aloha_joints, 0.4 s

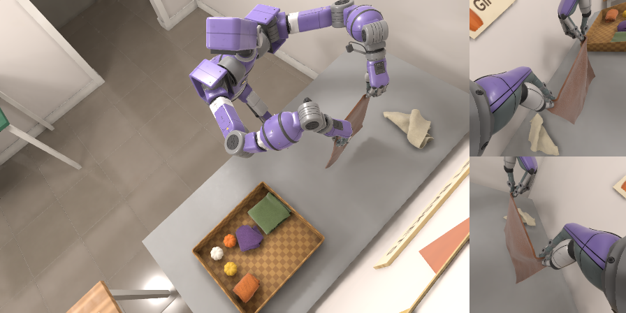R joints 120 33 -57 81 81 -85 5, 608 -108 325, 0 1 -100, 76 65 1, 0, tips 14 41 125, 27 50 126, 3 50 126, -13 47 122. L joints 128 39 -71 82 90 -78 6, 604 122 328, 0 0 -100, -78 63 0, 0, tips 16 -43 125, 23 -54 127, 3 -49 126, -13 -47 122. Torso joints 389. Base. Camera 790 -619 1311, -40 21 -89, 75 63 -19
[2.239, 0.674, -1.243, 1.436, 1.569, -1.364, 0.108, 0.00, 0.016, -0.043, 0.125, 0.023, -0.054, 0.127, 0.003, -0.049, 0.126, -0.013, -0.047, 0.122, 2.087, 0.584, -0.995, 1.414, 1.416, -1.491, 0.088, 0.00, 0.014, 0.041, 0.125, 0.027, 0.050, 0.126, 0.003, 0.050, 0.126, -0.013, 0.047, 0.122, 0.389, 0.000, 0.000, 0.000]

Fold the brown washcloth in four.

[2.240, 0.673, -1.242, 1.431, 1.571, -1.368, 0.092, 0.00, 0.018, -0.065, 0.115, 0.020, -0.037, 0.120, 0.004, -0.042, 0.122, -0.013, -0.047, 0.122, 2.095, 0.579, -0.996, 1.406, 1.418, -1.500, 0.069, 0.00, 0.018, 0.064, 0.115, 0.020, 0.036, 0.119, 0.004, 0.043, 0.122, -0.013, 0.047, 0.122, 0.388, 0.000, 0.000, 0.000]
